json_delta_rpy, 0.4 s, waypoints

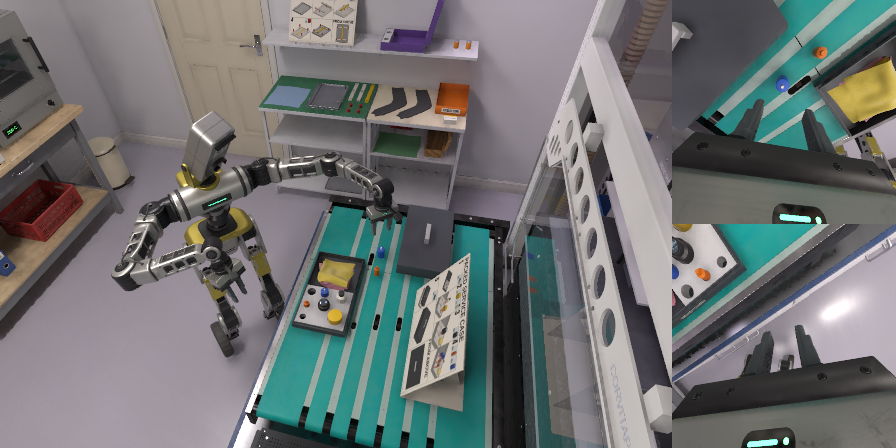R 483 -96 163, 29 11 -95, 37 -93 1, 31. L 512 489 159, 1 0 -100, -18 -98 0, 54. Base. Camera 1404 -247 1370, -60 36 -71, 55 84 -4

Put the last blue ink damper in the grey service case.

{"right": {"position": {"x": -36.6, "y": -90.5, "z": 11.9}, "rotation": {"roll": -2.0, "pitch": 1.7, "yaw": -7.8}}, "left": {"position": {"x": 1.6, "y": 3.3, "z": -61.8}, "rotation": {"roll": 0.3, "pitch": 0.2, "yaw": 0.1}}, "base": {"forward": -0.3, "left": 0.0, "turn_left": 0.0}}
